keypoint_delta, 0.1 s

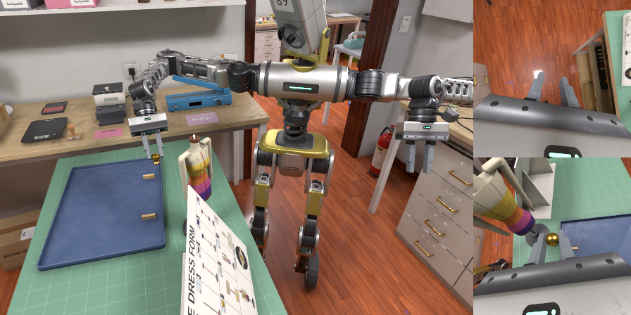R -248 499 753, 25 70 -67, -94 0 -35, 25. L 476 467 637, -3 87 -49, -100 0 6, 31. Base. Camera 751, 0 56 83, 100 0 0

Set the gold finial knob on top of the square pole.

R529459492500499501516499504 L500500500 B500500500
